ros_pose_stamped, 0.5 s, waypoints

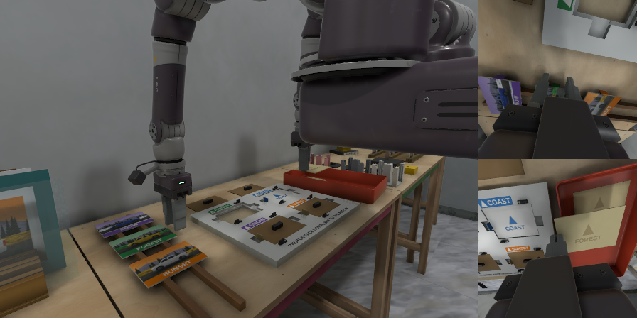R 399 -265 94, -1 1 -100, 8 -100 -1, 1. L 464 200 31, -1 0 -100, -100 0 1, 34. Base. Camera -60 475 300, 71 -67 -20, -69 -72 -3
right_pose: {position: {x: 0.3995, y: -0.2647, z: 0.0937}, orientation: {x: -0.999, y: -0.038, z: 0.003, w: 0.003}}
right_gripper: {position: 0.0015}
left_pose: {position: {x: 0.4640, y: 0.1999, z: 0.0309}, orientation: {x: 0.707, y: -0.707, z: -0.006, w: 0.003}}
left_gripper: {position: 0.0343}
base: {forward: 0.0000, left: 0.0000, turn_left: 0.000}

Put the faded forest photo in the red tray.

right_pose: {position: {x: 0.3979, y: -0.3162, z: 0.0360}, orientation: {x: -0.999, y: -0.044, z: 0.001, w: 0.000}}
right_gripper: {position: 0.0005}
left_pose: {position: {x: 0.4641, y: 0.2034, z: 0.0223}, orientation: {x: 0.707, y: -0.707, z: -0.004, w: 0.003}}
base: {forward: -0.0001, left: 0.0001, turn_left: 0.000}
